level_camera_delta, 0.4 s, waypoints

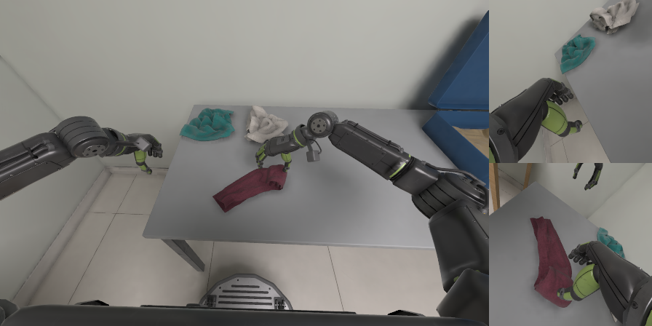R 100 489 392, -2 100 0, -97 -2 22, 70, tips 15 5 125, 21 89 126, 4 89 126, -13 90 122, -27 89 109. L -290 433 367, 0 100 0, -11 0 -99, 51, tips 15 -14 124, 21 -80 125, 4 -80 125, -13 -80 122, -28 -83 110. Base. Head 1 50. Camera 1332, 0 77 64, 100 0 0

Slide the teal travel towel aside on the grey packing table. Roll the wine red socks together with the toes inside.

R517518495501491504518t500490500i500510500m500510500r500509500l500510496 L500500500500500500501t500500500i500501500m500500500r500500500l500500500 B500500500
